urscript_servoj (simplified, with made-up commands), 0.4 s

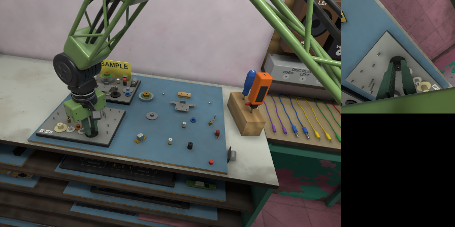R joints -8 51 91 0 39 9, 937 127 32, 0 0 -100, 1 100 0, 15. Torso joints 620. Base. Camera 437 417 556, 44 -65 -62, -79 -61 8
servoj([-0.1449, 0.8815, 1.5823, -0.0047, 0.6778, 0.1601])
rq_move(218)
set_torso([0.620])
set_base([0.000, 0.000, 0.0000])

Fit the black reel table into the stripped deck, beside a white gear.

servoj([-0.1451, 0.8817, 1.5828, -0.0055, 0.6769, 0.1608])
rq_move(193)
set_base([0.000, 0.000, 0.0001])
